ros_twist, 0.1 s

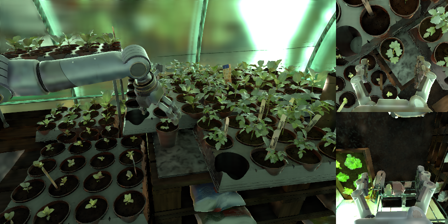R 516 -241 999, 0 0 -100, 0 100 0, 104. L 486 600 951, 28 35 -89, 80 -60 1, 104. Camera 435 -2 1268, 11 89 -45, 99 -14 -4

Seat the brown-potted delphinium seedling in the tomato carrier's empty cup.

right_twist: {linear: {x: 0.000, y: 0.000, z: 0.000}, angular: {x: 0.00, y: 0.00, z: 0.00}}
right_gripper: {position: 0.104}
left_twist: {linear: {x: 0.000, y: 0.000, z: 0.000}, angular: {x: 0.00, y: 0.00, z: 0.00}}
left_gripper: {position: 0.104}
